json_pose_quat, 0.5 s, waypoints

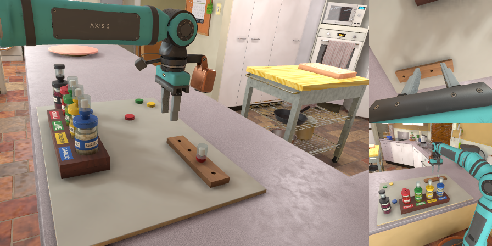R 624 79 157, 0 0 -100, -7 100 0, 48. Camera 345 -563 432, 42 82 -40, 90 -42 9
{"arm": {"position": [0.624, 0.079, 0.157], "rotation": [0.000, -0.036, 0.999, 0.002], "gripper": 0.048}}

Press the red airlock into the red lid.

{"arm": {"position": [0.701, 0.007, 0.104], "rotation": [0.002, -0.036, 0.999, -0.001]}}
